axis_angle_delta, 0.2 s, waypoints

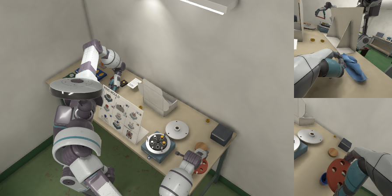R 697 -126 960, 0 1 -100, 71 71 0, 119, tips 21 -11 152, 30 129 154, 6 128 155. L 97 718 820, -68 -32 -66, -43 90 0, 0, tips 44 -96 117, 40 -136 150, 7 -50 80. Base. Camera 388 -939 2440, 2 69 -72, 100 -7 -4

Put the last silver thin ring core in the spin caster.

right position: 0.0 0.0 0.1; gripper: 10.5; thumb: -0.1 0.8 0.1; index: -0.1 -1.1 0.3; middle: -0.1 -0.5 0.0
left position: 0.3 0.4 0.0; rotation: 0.88 0.40 0.23 0.3; thumb: 0.0 0.0 0.0; index: -0.2 0.1 0.0; middle: 0.0 0.1 0.1
base: 0.0 0.0 0.0
